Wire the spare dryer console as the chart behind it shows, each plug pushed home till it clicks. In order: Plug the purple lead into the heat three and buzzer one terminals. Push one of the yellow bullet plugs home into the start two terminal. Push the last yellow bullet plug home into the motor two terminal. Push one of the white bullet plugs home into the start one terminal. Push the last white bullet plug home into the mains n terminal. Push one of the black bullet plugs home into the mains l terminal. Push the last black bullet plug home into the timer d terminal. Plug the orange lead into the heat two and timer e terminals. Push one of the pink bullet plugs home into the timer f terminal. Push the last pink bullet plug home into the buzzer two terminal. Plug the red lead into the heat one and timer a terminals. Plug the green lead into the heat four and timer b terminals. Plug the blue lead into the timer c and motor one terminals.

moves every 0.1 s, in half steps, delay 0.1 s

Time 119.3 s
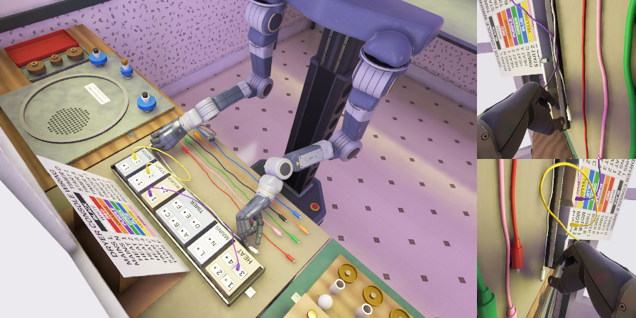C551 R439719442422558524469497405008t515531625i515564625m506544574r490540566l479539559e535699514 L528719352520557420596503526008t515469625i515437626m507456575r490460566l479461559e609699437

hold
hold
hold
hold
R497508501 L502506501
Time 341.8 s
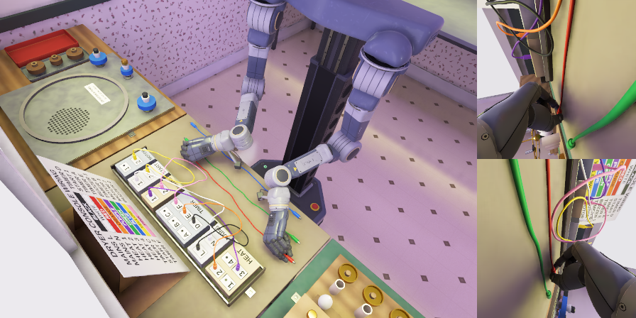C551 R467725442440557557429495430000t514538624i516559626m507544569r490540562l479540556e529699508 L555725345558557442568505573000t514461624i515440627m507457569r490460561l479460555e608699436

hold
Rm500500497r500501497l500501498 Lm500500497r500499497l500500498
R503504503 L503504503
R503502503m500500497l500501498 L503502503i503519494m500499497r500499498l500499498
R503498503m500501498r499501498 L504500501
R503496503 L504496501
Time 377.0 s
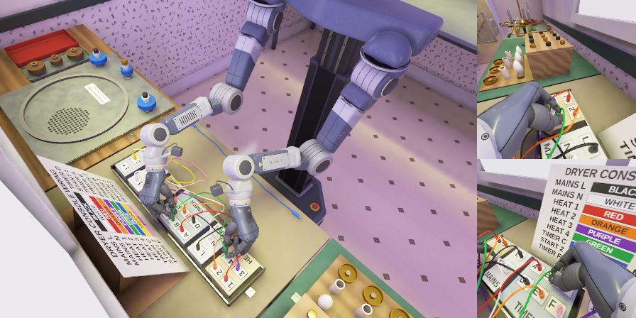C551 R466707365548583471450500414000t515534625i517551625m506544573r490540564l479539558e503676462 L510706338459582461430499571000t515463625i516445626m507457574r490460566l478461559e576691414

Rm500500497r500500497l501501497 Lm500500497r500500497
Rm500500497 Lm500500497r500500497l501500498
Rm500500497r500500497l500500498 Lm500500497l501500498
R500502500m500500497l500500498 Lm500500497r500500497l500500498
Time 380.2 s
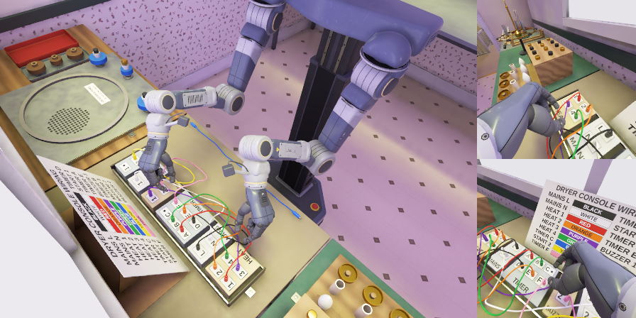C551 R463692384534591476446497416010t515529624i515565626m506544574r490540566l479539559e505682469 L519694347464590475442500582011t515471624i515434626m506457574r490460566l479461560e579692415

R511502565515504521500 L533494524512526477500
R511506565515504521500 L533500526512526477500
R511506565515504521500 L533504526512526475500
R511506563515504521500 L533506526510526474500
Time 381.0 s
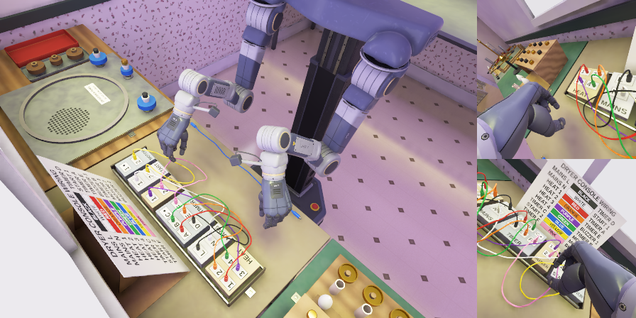C551 R466695413500600496441497419010t515529624i515565626m506544574r490540566l479539559e514694485 L535695359496600498480501598011t515471624i515435626m506457574r490460566l479461560e584694415

R511508563516506519500 L530508527502526473500
R511508563517504522500 L530508527502526475500
R509508564517504522500 L531508530500526474500
R509508564516506519500 L533510530498524473500
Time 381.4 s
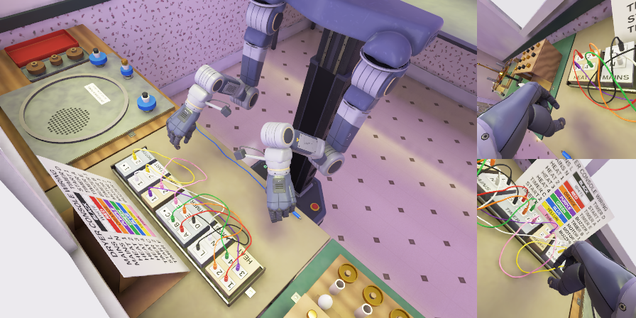C551 R468697428484598508439497421010t515529624i515565626m506544574r490540566l479539559e520697494 L542697365516599499500501600011t515471624i515435626m506457574r490460566l479461560e588696417

R511508563516506519500 L531510530497524475500
R511508563518504520500 L531510530497526475500
R510510562518504520500 L531510530495526474500
R510510562516506519500 L531512530493524474500
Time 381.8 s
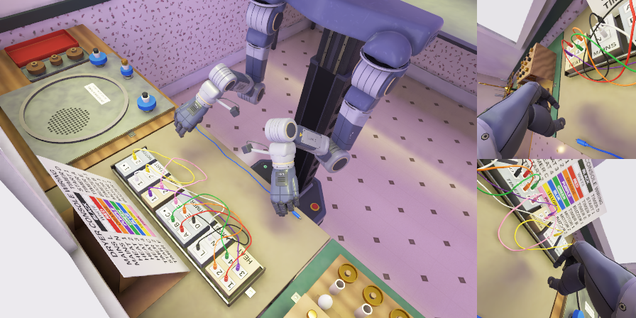C551 R469699442470593521436497423010t515529624i515565626m506544574r490540566l479539559e527699504 L550699371534594491520502598011t515471624i515435626m506457574r490460566l479461560e595698423

R511510565516506519500 L531516530491524475500
R511510563518504520500 L529520529491526475500
R510512562518504520500 L529524529490526477500
R508518559518506520500 L526530528487526478500
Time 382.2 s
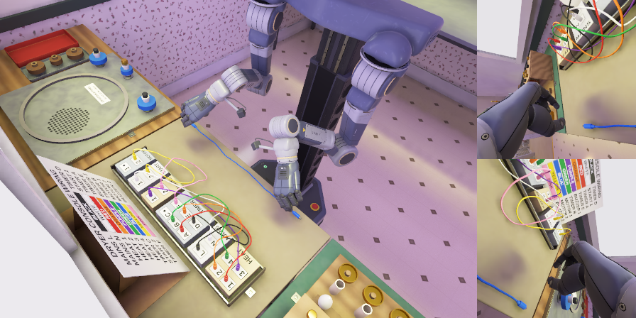C551 R471701457457584534434496425010t515529624i515565626m506544574r490540566l479539559e535699517 L557703377549584477540502592011t515471624i515435626m506457574r490460566l479461560e604700431

R509528558519506518500 L523536524486524477500
R508538551519506518500 L518540520486524477500
R506548543518506520500e517478559 L515542517485526479500
R504552534516506519500 L512542513484524481500
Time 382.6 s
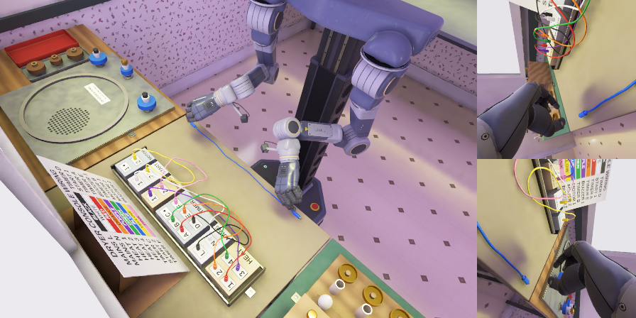C551 R472707469448571547431497428010t515529624i515565626m506544574r490540566l479539559e543695531 L562710381556571458557503582011t515471624i515435626m506457574r490460566l479461560e617698443

R503550525517504517500 L511538511484522481500
R504542517514504512500 L508532507486518486500
R504534512510502508500 L504526506492514493500e523488522
R503522510 L505516504497508497500
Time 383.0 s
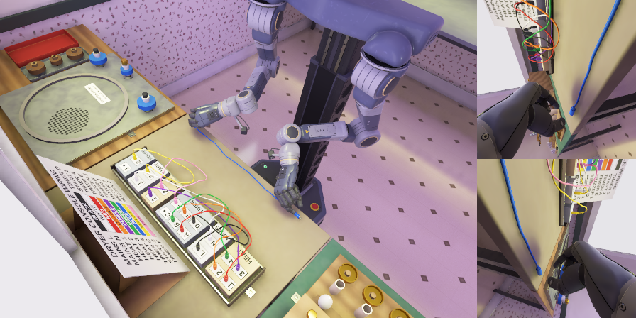C551 R472717475442559556429497430010t515529624i515565626m506544574r490540566l479539559e544693538 L564718382556559442570504571011t515471624i515435626m506457574r490460566l479461560e628695450

R502512505 L503510503498502499500
R501506503
hold
hold
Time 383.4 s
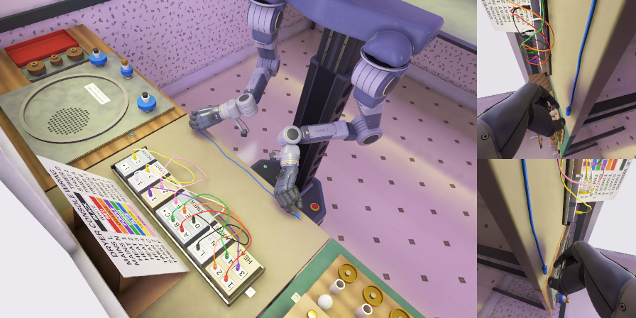C551 R472720476441558557429497430010t515529624i515565626m506544574r490540566l479539559e545692540 L564720383556557440571504570011t515471624i515435626m506457574r490460566l479461560e629694452

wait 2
R500510500499502502500 L500510500
R498522499 L501522498500498500500
R498524499 L501524498
R500520500 L500520500
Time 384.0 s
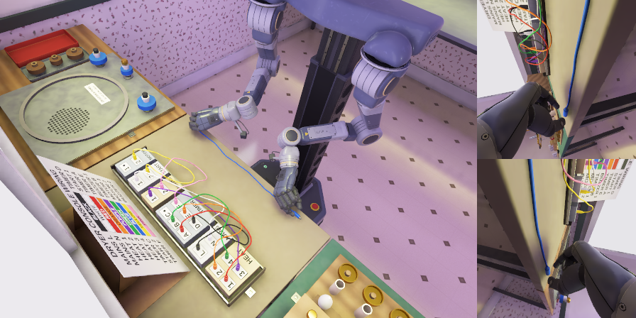C551 R472722476441557557429496430010t515529624i515565626m506544574r490540566l479539559e544692539 L564722382556557440571504570011t515471624i515435626m506457574r490460566l479461560e629694452

R502514501 L500514500
R502508501 L502508501
R502506501 L502506501
R500506500t503500500
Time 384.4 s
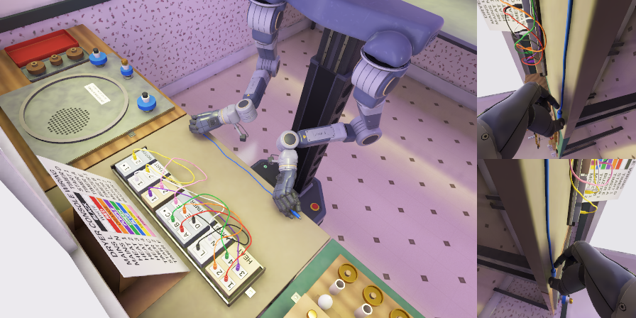C551 R472726475441557557428496430010t513529624i515565625m506544574r490540566l479539559e544692539 L564725382556557440571504571010t513471624i515435626m506457574r490460566l479461560e629694452

L502504501t503500501
hold
Rt503504500i500496500 Lt503497501i501505500
Rt503505500i501495500 Lt503495500i501506500
Lt503494500i501507500
Rt502505500i501493500 Lt502493499i501508499
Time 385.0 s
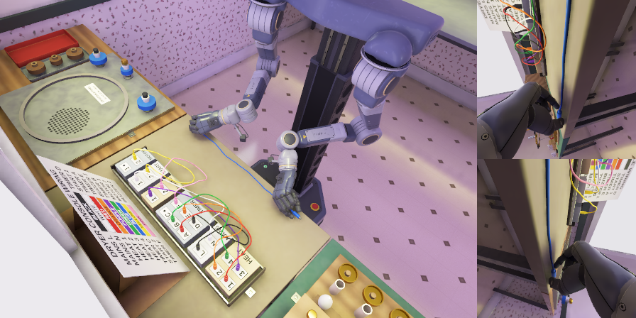C551 R472726475441557557429496430009t513530624i515564626m506544574r490540566l479539559e544692539 L564726382556557440571504571009t513470625i515436626m506457574r490460566l479461560e629694451

Rt502505500i501493499 Lt502493499i501509499
Rt502505500i501492499 Lt502494500i501509499
Rt502505500i502490499 Li501509499
Rt502505500i501491499 Lt501499499i501507498
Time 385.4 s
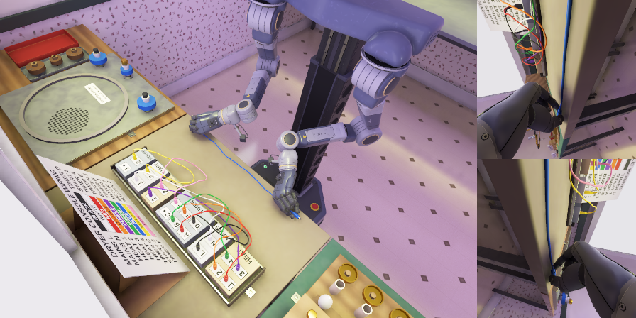C551 R472725475441557557429495430003t513534625i515561627m506544574r490540566l479539559e544692539 L563725382556557440571505570000t514463624i515439627m506457574r490460566l479461560e629694451

Rt502506500i502490499 Lt502494497i502512496m500500498r500500499l500500499
Rt502505498i502490497 Lt503489496i503516494m500500497r500500497l500500497
Rt502509496i502486495m500500497r500500497l500500498 Lt502488496i503517494l501500497
Rt503513495i503482493 Lt502488496i503517494m500500497r500500497
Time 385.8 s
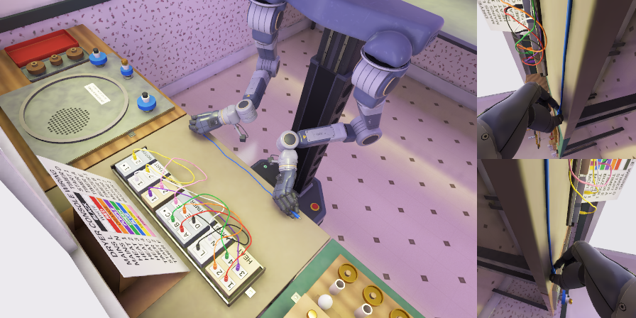C551 R472725475441557557429495430000t513537625i515559627m506544574r490540566l479539559e544692539 L563725382556557440571505570000t514463624i515441627m506457573r490460565l479461559e629694451

Rm500500497r500500497l501500497 Lm500500497r500500497l501499497
Rm500500497r500500497 Lm500500497
Rm500500497r500500497l501501498 Lm500500497r500500497
Ri503482494m500500497r500500497l501501498 Lm500500497r500500497l500500498
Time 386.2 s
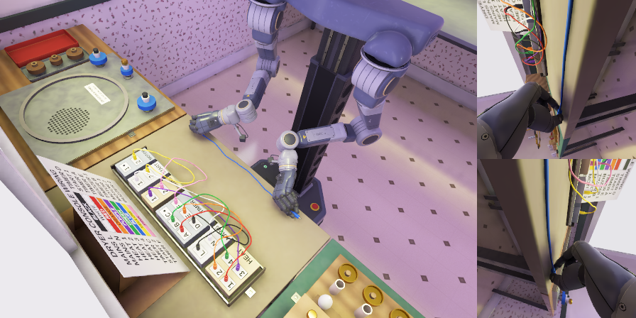C551 R472725475440557557429495430000t514538624i515559627m506544570r490540562l479539556e544692539 L563725382556557440571505570000t514462624i516441626m506457569r490460561l479460555e629694452

hold
Rt502512496m500500497r500500497l500500498 Lm500500497r500499497l500500498
hold
R502504505m500500497r500501497l500500498 L503504503
R502502505 L503502503m500499498r499499499l500499499
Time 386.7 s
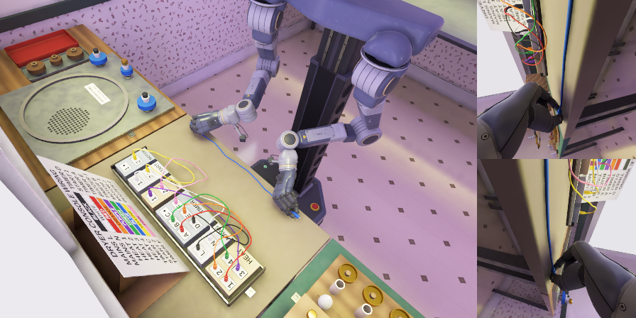C551 R472725475440557557429495430000t514538624i515559627m507544566r491540559l479540553e544692539 L563725382556557440571505570000t514462624i516441626m506456566r490460558l479460552e629694452

R503500503m500500497l500501498 L503500503
R503498503 L501498503
R504494501m500501498r499501499 L501492503m500499499r500498499l500499499
R502488501t501509497i502487495l500501499 L501486503t501492497i502512496
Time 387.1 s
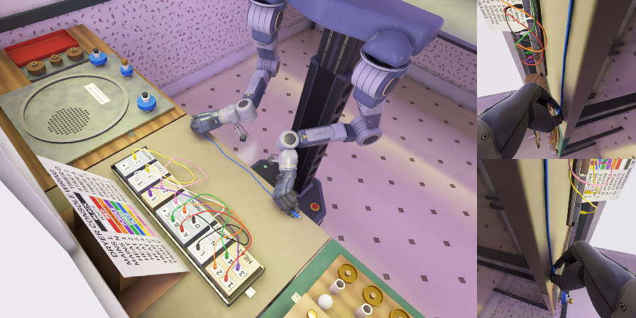C551 R472725475441557557429496430000t514537624i516558627m507544564r491541557l479541551e544692539 L564725382556557440571504571000t514463624i516442626m506455564r490459557l478459552e629694452

R503482497t501506498i502491497m500501500r499502500l500501500 L499482504t501495499i501508498l500499500
R505480498m500500502r500501501l500500501 L496482505m500501501r500500501l500500501
R504486500t501508498i501492498r500500502 L499488504t501493498i501507498m500501502r500500502l501501502
R503496499m500499502l501499502 Lr500501502
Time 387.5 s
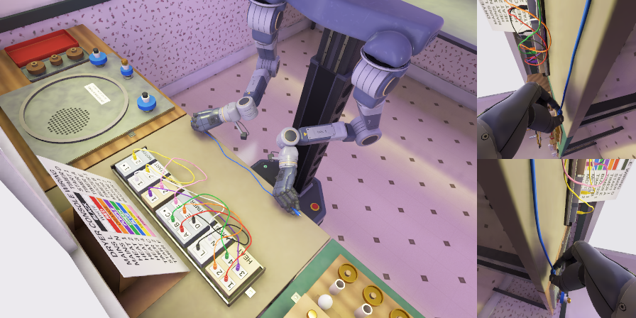C551 R473722475441557557428496430001t514535624i516557626m507545563r490543556l478542551e544692539 L563722383556557440571504571001t514464624i516443626m506455563r490457556l478458551e629694451

hold
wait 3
R500500500
hold
hold
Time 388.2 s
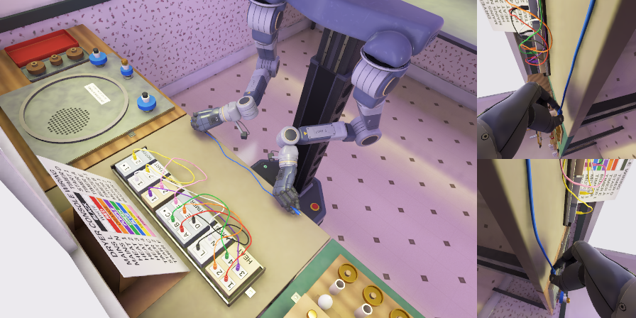C551 R473721475441557557428496430000t514536625i516557627m507544565r490542558l479541553e544692539 L563721383556557440571504571000t514464624i516442626m506455565r490458558l479459553e629694451

hold
R498492499497500497500t502509497i502491497 L494490500t500492498i501509497
R495482496493500491500t502510497 L487480501
R488468491486498486500 L478466502
R484456487483498483500l500500499 L467452502t501491497r500499499
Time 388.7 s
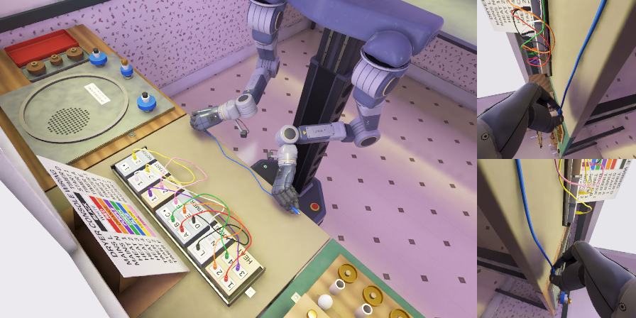C551 R472720474443561555428497430000t514536624i516557627m507544565r490542558l479541553e544693538 L562719383556557440571504571000t514464624i516443626m506455565r490458558l479459553e627695450

R483450484481498482500 L460446503
R481450484481498482500 L457446504
R478452480481498482500 L453450505
R477454478482498480500 L448454507502500501500
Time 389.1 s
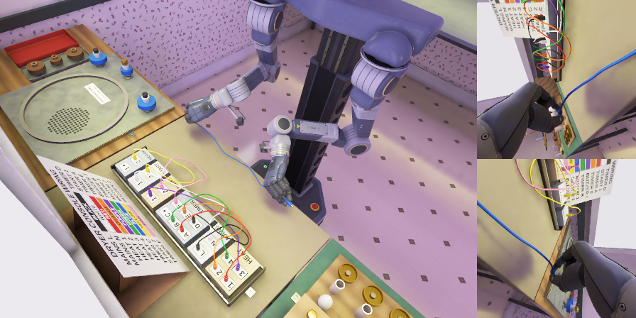C551 R468710470452575545429497429000t514536624i517557627m507544565r490542558l478541552e544695532 L553708384556557440571504571000t514464624i516442626m506455565r490457558l479459553e617699441

R475456477482498480500 L444460510507502505500
R472460474481498482500 L444464512511504511500
R469466470481498482500 L441470513517508516500
R467470470482498480500 L441474513523510522500
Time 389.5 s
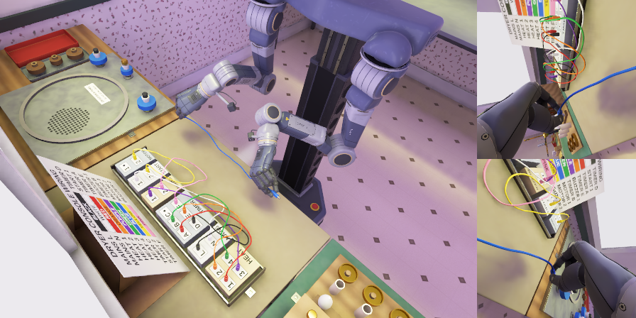C551 R463701464463587533430498429000t514536624i517557627m507544565r490542558l478541552e537699517 L540699386553562442572504570000t514464624i516442626m506455565r490457558l479459553e602699429

R465474469482498480500 L439478512527512524500
R464480466481498482500 L439480512527512524500
R463484464481498482500 L439480512527510524500t501491497m500500499l500499499
R463486464481498482500 L439482512529512525500
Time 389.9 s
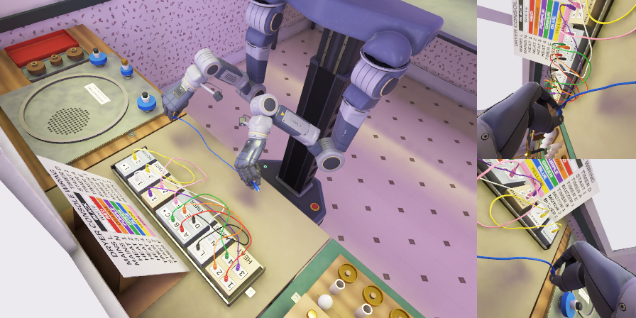C551 R455696456477595520431498428000t514536624i517557627m507544565r490542558l478541552e526699502 L526695389536580452577503564000t514464624i516442626m506455565r490457558l479459553e591697422

R462488465482498480500 L439482512530512523500
R462490465482498480500 L439482512529510520500
R462490465481498482500 L440482510529510520500
R463490464481498482500 L438484510530512523500
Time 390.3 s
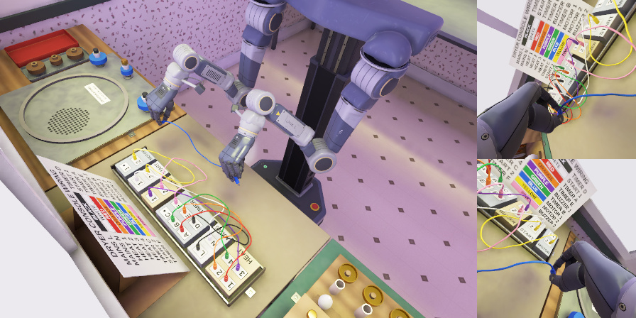C551 R447694447492599506432499427000t514536624i517557627m507544565r490542558l478541552e514696492 L511692392519593470581502558000t514464624i516442626m506455564r490457557l478458552e581694418

R463490464483498483500 L439484506530512521500t502489497i502511497m500500499r500500499
R463490464484498481500 L439484501529512518500t501491497i501509497
R463490464482498480500t503510497m500500499r500501499 L438486493531510519500t502489497i502511497l500500499
R463490464481500482500 L438490484531510519500t501488496i502512496
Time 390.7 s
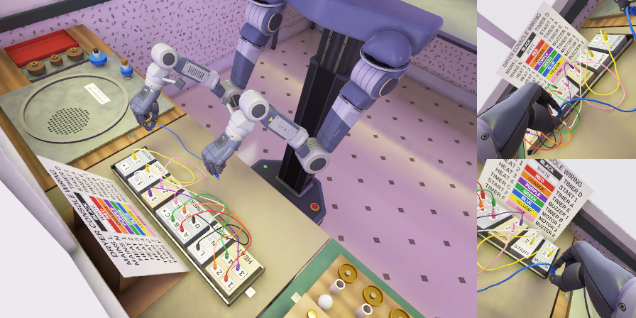C551 R438692438507600493433500426000t514536624i517557627m507544565r490542558l478541552e504690484 L496688394503600491586502551000t514464624i516442626m506455564r490457557l478458552e574690415

R462492465481500482500 L439492474531510519500t501486495i502514495m500500499
R462492465482498480500 L442494466532510517500t502485495i503515494
R463490464484498481500 L447498459530512516500t502483494i503517494
R463490464483500483500 L450500452530512516500i503516494
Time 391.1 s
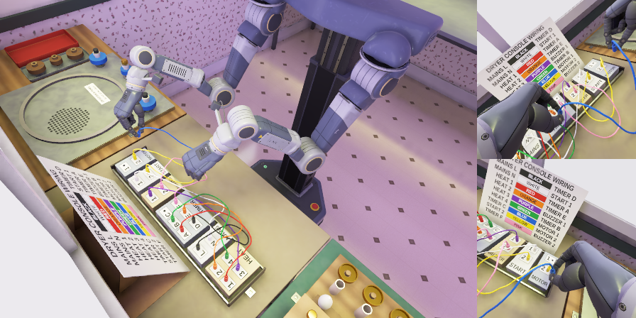C551 R430690430523595480434500425000t515536624i517557627m507544564r490543557l478541552e495683479 L481687390490598516590502544000t514463624i516443626m507455563r490458556l478458551e568685410

R464494462481500482500 L452500448533510515500
R463498464482498480500i501490497 L453502446533510515500r499499499
R466510467485498483500t502512496i501488496m500501499r500500499 L454510449529508514500
R471524471488500487500t502514496i501487496l500501499 L457520451524506510500
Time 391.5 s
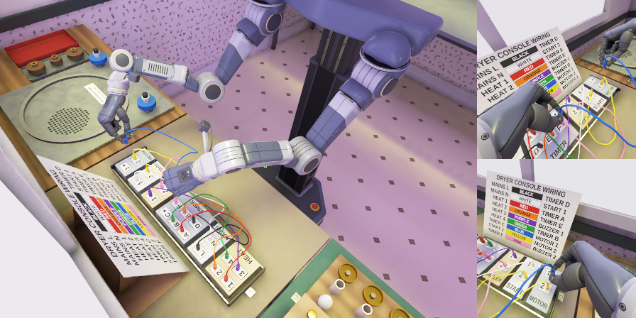C551 R421689421538587468435500424000t515536624i517557627m507544564r490543557l478541552e486675475 L468686380482589541593502537000t514463624i517443626m507455563r490457556l478458551e562677403

R482538480492502493500t503515495i502485494 L468538461513504505500
R492546488t503516495i503483494m500500499 L478554474503502503500
R499548497t503514495i503485494r500501499 L492560488
R502544501500500500500t502510497i502490497 L500558496t504484494
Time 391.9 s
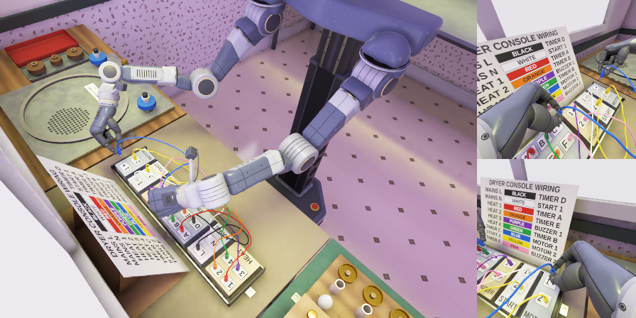C551 R417697415544582463435501424000t515537624i516557626m507545563r490543557l478542551e483671475 L460694372479582553594502533000t513463624i517443626m507455563r489457556l478458551e556668398

R502536501t501509497i501491497 L503550499t504486495i501514495
R502528501m500500501r500499501l501500501 L504538501t504491497i501509497
R504518501 L504524501500500500500t504492498i501508498
R504510501 L504514501t503492498m500500501r500500501
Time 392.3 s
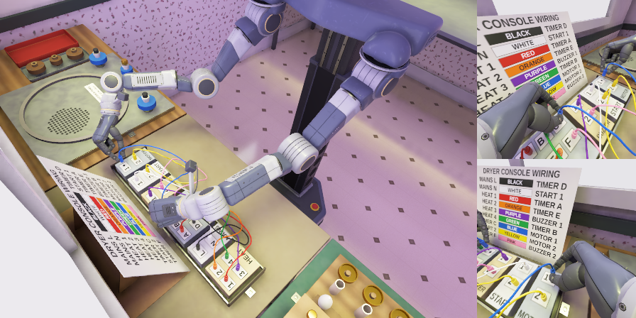C551 R416705415544582463435501424000t515536624i516558626m507545563r490543556l478542551e483672476 L459705371479583552594503534000t514463624i516443626m507455563r489457556l478458551e557669399

Li501508497l501500501
L504500501t501492498r500501501
hold
hold
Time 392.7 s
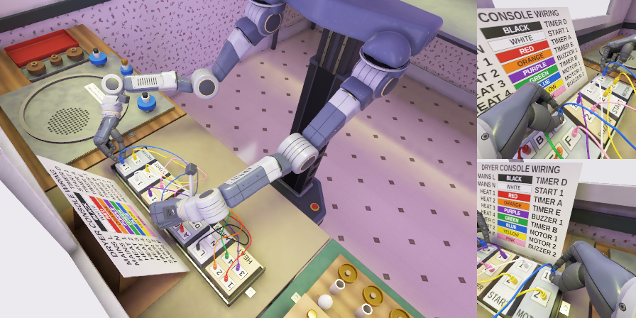C551 R416707415544582463435501424000t515536624i516558626m507545564r490542557l479542552e483673477 L459707371479583552594502533000t515464624i516442626m507455564r490457557l478458552e557669399

hold
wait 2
R504496500 L506498502
hold
R504498501 Lt500491497i501508498m500500501
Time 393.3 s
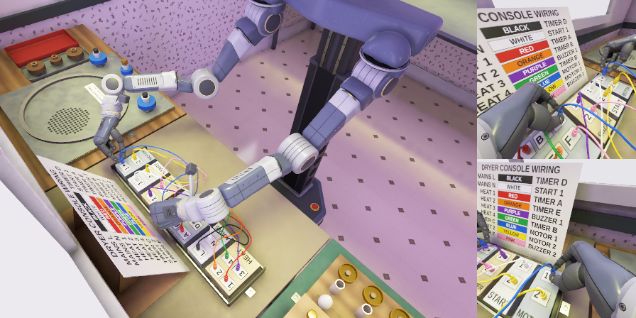C551 R416707415544582463435501424000t515536624i516558626m507545564r490542557l479542552e483673477 L459707371479583552594502533000t515464625i516442626m507455564r490458557l478458552e557669399

hold
hold
hold
R504498501497500503500 L503498499504500500500
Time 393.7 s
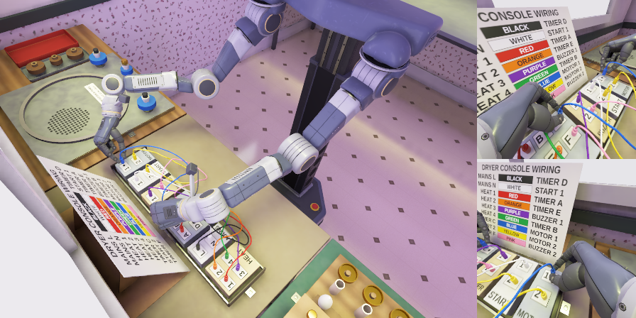C551 R417707415544582463435501424000t515536624i516558626m507545564r490542557l479542552e484673477 L460707371479583552594502533000t515463624i516442626m507455565r490458557l478458552e557669399

R506500502493500506500 L503500499508500501500
R506504502494500504500 L504502500
R504506501 L504504500
R502506501 L504506501
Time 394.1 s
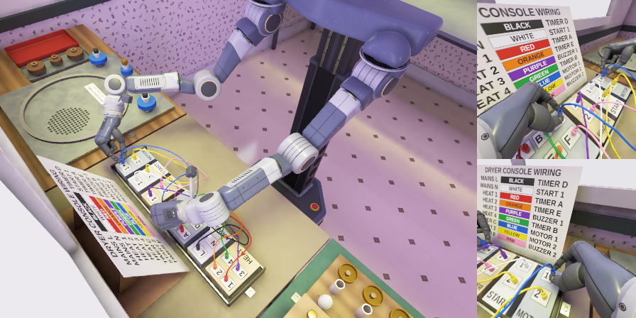C551 R417707415542582461435496424000t515536624i516558626m507545564r490542557l479542552e485675477 L460708371479581555594501533000t515463624i516441626m507455565r490458557l478458552e556668398

R502504501 L502504501
R502504501 L504504501t501493498i502511497
R504506501 L504504501
R504506500t500509498 L504506501
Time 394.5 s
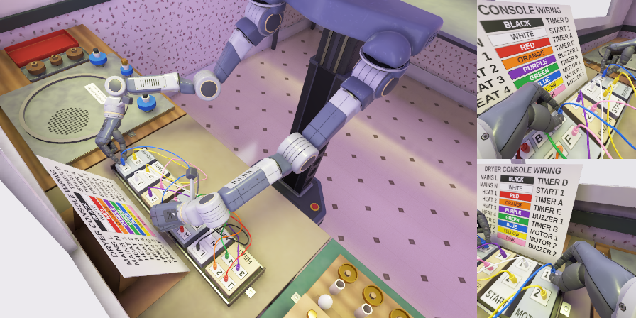C551 R417709416542582460435496424000t515536624i516558626m507545564r490542557l479542552e485675477 L460709371479581555594502534000t515463624i516442627m507455565r490458557l478458552e556668398

R504508500t500510497i502488496 L504508501t501491497i502512496m500500499
R504508500t500512496i502487495r500501499 L504510501t501489496i502514495r500499499
R504508501t500514495i502485495m500500499l500500499 L503510503t501487496i502515495l500500499
R502508501t501516495i503484495 Lt501485495i502516494m500500499
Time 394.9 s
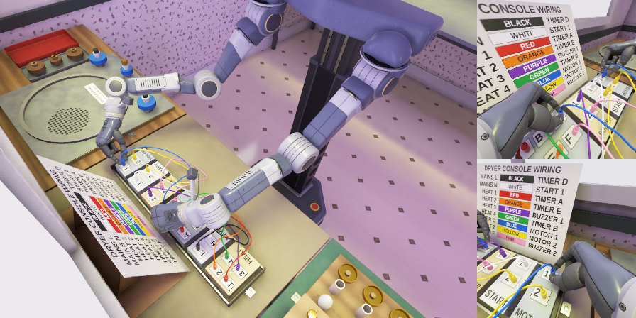C551 R417709416541582460435496424000t515536624i516557626m507545564r490542557l479542552e485675477 L460709371479580555594502534000t516464624i517443626m507455564r490458557l478458552e556667398

Rt501517494i503483494 Lt501484494i503517493
Rt501517494i503482493 Lt501483494i503518493
R504506500
hold
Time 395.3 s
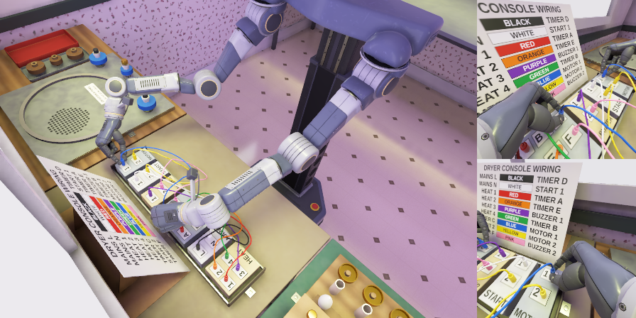C551 R417710416541582460435496424000t515537624i516557626m507545563r490543556l478542551e485675477 L460710371478581555594502534000t516464624i519444626m507455563r490457556l478458551e556667398

hold
L501508503
R504508500 L501510503
hold
